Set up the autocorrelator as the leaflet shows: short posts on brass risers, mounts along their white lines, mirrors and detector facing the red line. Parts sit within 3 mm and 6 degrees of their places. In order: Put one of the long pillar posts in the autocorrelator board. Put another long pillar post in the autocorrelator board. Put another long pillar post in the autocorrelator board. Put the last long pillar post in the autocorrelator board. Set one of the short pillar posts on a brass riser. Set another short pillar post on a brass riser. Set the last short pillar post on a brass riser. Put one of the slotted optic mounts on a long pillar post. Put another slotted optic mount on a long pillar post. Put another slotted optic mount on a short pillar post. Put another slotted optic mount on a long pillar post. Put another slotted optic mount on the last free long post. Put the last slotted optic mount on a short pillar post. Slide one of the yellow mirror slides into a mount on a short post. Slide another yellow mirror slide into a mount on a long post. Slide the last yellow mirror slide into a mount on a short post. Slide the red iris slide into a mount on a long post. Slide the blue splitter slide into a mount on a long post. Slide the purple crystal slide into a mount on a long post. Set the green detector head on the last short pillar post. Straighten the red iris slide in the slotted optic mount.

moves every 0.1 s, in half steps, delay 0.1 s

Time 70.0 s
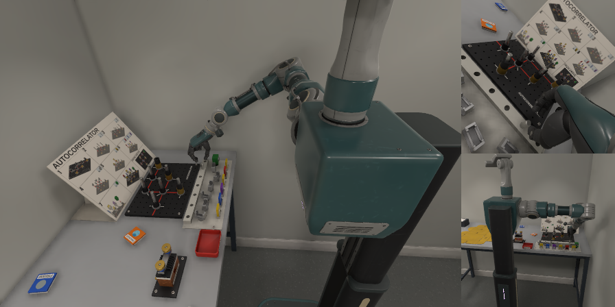C536 R457658463500600500402500482026t515526624i523567625m506567625r490540566l479539559e552569468

hold
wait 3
R500498496
hold
hold
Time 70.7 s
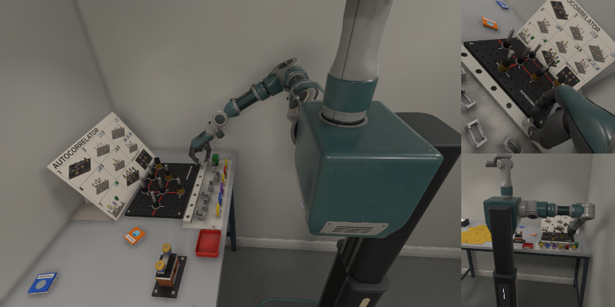C536 R458660463500600500402500482026t515526624i523567625m506567625r490540566l479539559e552569468

hold
R502512496
R502526496t500502500i500497500m500498500
R502532496t500504500i500495500m500496500
R502526498i500495500
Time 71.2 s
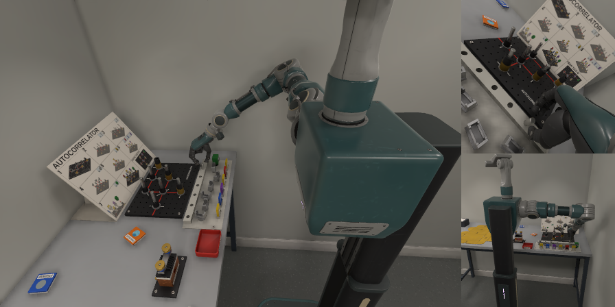C536 R458663463500600500402500482025t515527624i523567625m506567625r490540566l479539559e551570468

R504514496t500504500i500495500m500496500
Rt500503500i500495500m500496500
Rt500503500i500495500m500496500
Rt500503500i500495500m500496500
